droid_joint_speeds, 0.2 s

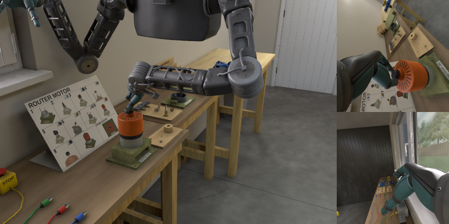R joints 7 27 28 142 49 -78 45, 475 -318 1425, 56 55 -62, 83 -40 39, 96, tips 15 -12 123, 21 106 124, 4 106 125, -13 107 122. L joints 47 28 -89 115 82 -56 -99, 225 -91 1057, 16 -50 -85, 96 27 3, 9, tips 15 -31 123, 15 -65 125, 7 -45 63, -10 -43 56. Torso joints 756. Base. Camera 1167 596 1548, -81 -43 -40, -47 88 -1

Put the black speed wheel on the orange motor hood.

[0.00, 0.00, 0.00, 0.00, 0.00, 0.00, 0.00, 0.00, 0.000, 0.000, 0.000, 0.000, 0.000, 0.000, 0.000, 0.000, 0.000, 0.000, 0.000, 0.000, 0.00, 0.00, 0.00, 0.00, 0.00, 0.00, 0.00, 1.00, -0.008, 0.048, 0.012, -0.008, -0.055, 0.015, 0.000, 0.000, 0.000, 0.000, 0.000, 0.000, 0.000, 0.000, 0.000, 0.00]
